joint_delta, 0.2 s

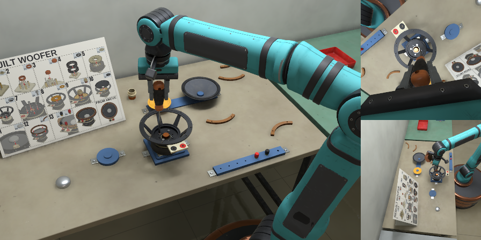R joints -39 -13 109 0 85 50, 419 286 217, 0 -1 -100, 20 98 -1, 33. Camera -450 467 901, 72 -21 -66, -25 -97 3

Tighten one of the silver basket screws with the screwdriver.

R502500502503499823490
